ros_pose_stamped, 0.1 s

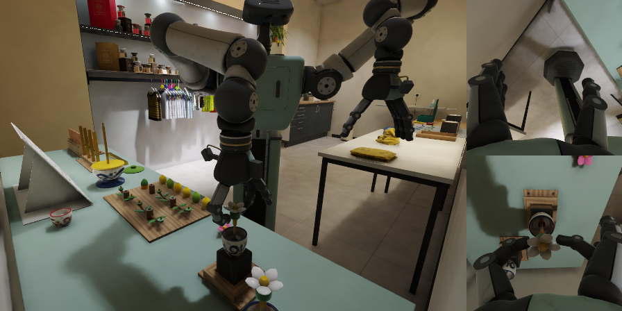R 613 -54 158, -5 1 -100, -82 57 5, 37, tips 0 -30 129, 23 90 138, 0 26 131, -23 92 137. L 401 297 305, 0 0 -100, 0 -100 0, 126, tips 0 76 145, 23 -74 147, 0 -74 147, -23 -74 147. Base. Camera 1053 -27 412, -96 -7 -27, -8 100 2
right_pose: {position: {x: 0.6134, y: -0.0540, z: 0.1577}, orientation: {x: 0.463, y: -0.886, z: -0.018, w: 0.018}}
right_gripper: {position: 0.0375}
right_thumb: {thumb_x: 0.0000, thumb_y: -0.0295, thumb_z: 0.1289}
right_index: {index_x: 0.0230, index_y: 0.0903, index_z: 0.1383}
right_middle: {middle_x: 0.0000, middle_y: 0.0256, middle_z: 0.1305}
right_ring: {ring_x: -0.0230, ring_y: 0.0922, ring_z: 0.1374}
left_pose: {position: {x: 0.4007, y: 0.2972, z: 0.3052}, orientation: {x: 1.000, y: 0.000, z: -0.001, w: 0.001}}
left_gripper: {position: 0.1261}
left_thumb: {thumb_x: 0.0000, thumb_y: 0.0757, thumb_z: 0.1449}
left_index: {index_x: 0.0230, index_y: -0.0741, index_z: 0.1465}
left_middle: {middle_x: 0.0000, middle_y: -0.0741, middle_z: 0.1465}
left_ring: {ring_x: -0.0230, ring_y: -0.0741, ring_z: 0.1465}
base: {forward: 0.0000, left: 0.0000, turn_left: 0.000}

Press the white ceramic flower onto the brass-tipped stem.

right_pose: {position: {x: 0.6134, y: -0.0538, z: 0.1578}, orientation: {x: 0.463, y: -0.886, z: -0.018, w: 0.018}}
right_gripper: {position: 0.0553}
right_thumb: {thumb_x: 0.0000, thumb_y: -0.0395, thumb_z: 0.1369}
right_index: {index_x: 0.0230, index_y: 0.1002, index_z: 0.1312}
right_middle: {middle_x: 0.0000, middle_y: 0.0356, middle_z: 0.1355}
right_ring: {ring_x: -0.0230, ring_y: 0.1012, ring_z: 0.1304}
left_pose: {position: {x: 0.4006, y: 0.2973, z: 0.3052}, orientation: {x: 1.000, y: 0.000, z: 0.000, w: 0.001}}
